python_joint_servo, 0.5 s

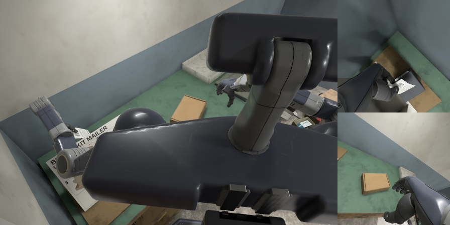R joints 39 76 -83 105 53 -67 39, 513 -60 1187, 6 3 -100, 88 47 7, 66, tips 15 7 124, 21 87 126, 4 88 125, -12 88 121, -28 89 109. L joints 80 59 -48 45 45 -92 87, 367 648 1035, 48 -47 -74, 53 -52 67, 0, tips 15 -41 123, 17 -53 124, 7 -44 67, -10 -41 59, -22 -40 53. Torso joints 785. Base. Camera -188 115 1840, 67 8 -74, 10 -99 -1
right.servo_j([0.678, 1.335, -1.455, 1.830, 0.933, -1.168, 0.688])
right.gripper.move(0.066)
right.move_thumb(0.015, 0.007, 0.124)
right.move_index(0.021, 0.087, 0.126)
right.move_middle(0.004, 0.088, 0.125)
right.move_ring(-0.012, 0.088, 0.121)
right.move_little(-0.028, 0.089, 0.109)
left.servo_j([1.402, 1.028, -0.842, 0.787, 0.781, -1.613, 1.524])
left.gripper.move(0.000)
left.move_thumb(0.015, -0.041, 0.123)
left.move_index(0.017, -0.053, 0.124)
left.move_middle(0.007, -0.044, 0.067)
left.move_ring(-0.010, -0.041, 0.059)
left.move_little(-0.022, -0.040, 0.053)
torso.move(0.785)
base.move(0.000, 0.000, 0.000)

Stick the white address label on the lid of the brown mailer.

right.servo_j([0.679, 1.334, -1.455, 1.830, 0.933, -1.167, 0.687])
right.gripper.move(0.065)
left.servo_j([1.389, 1.048, -0.840, 0.821, 0.793, -1.664, 1.493])
left.move_thumb(0.015, -0.043, 0.122)
left.move_index(0.016, -0.052, 0.124)
left.move_middle(0.006, -0.044, 0.067)
left.move_little(-0.021, -0.040, 0.054)
